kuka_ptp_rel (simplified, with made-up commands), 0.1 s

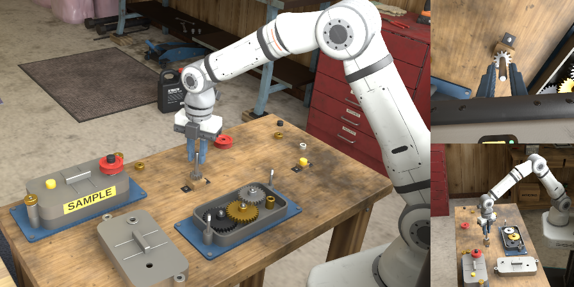R joints -32 32 94 0 54 77, 541 297 91, 0 0 -100, -72 -70 0, 20. Torso joints 491. Base. Camera -397 703 746, 77 -37 -51, -40 -91 6

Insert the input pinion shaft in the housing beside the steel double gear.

GRIP(0.3)
